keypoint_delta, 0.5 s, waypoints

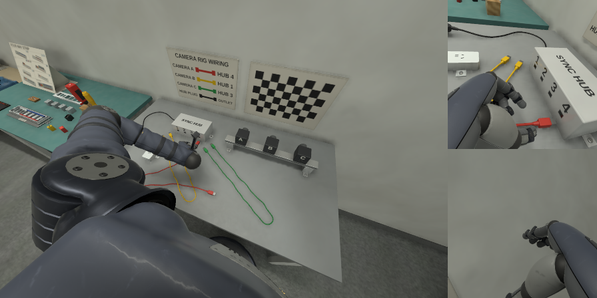R 524 239 111, 4 45 89, 91 -39 16, 96, tips 15 -12 123, 21 106 124, 4 106 125, -13 107 122, -28 104 102. L -173 635 507, 26 68 69, 94 0 -35, 18, tips 15 -24 125, 15 -70 126, 7 -44 74, -10 -40 66, -21 -39 59. Base. Head 34 53. Camera 694, 0 80 60, 100 0 0

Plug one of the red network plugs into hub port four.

R500500500 L502544546515500489527499494t500498500i500502500m500500501r500500500l500500501 B500500500 E500500
